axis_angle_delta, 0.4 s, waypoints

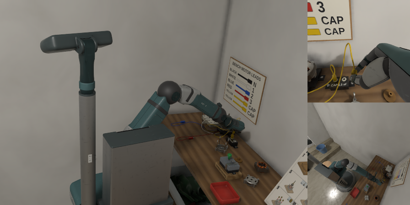R 184 -698 121, 54 -35 -77, -55 -83 0, 1, tips 16 36 123, 16 59 124, 6 45 63. Base. Camera -994 433 943, 81 -43 -40, -44 -89 7

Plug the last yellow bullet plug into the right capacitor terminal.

position: 1.8 -3.0 -2.9; rotation: -0.27 0.39 0.88 0.5; gripper: 0.0; thumb: 0.1 0.7 -0.2; index: 0.1 -0.7 -0.2; middle: 0.0 0.0 -0.1
base: 0.1 0.0 0.0
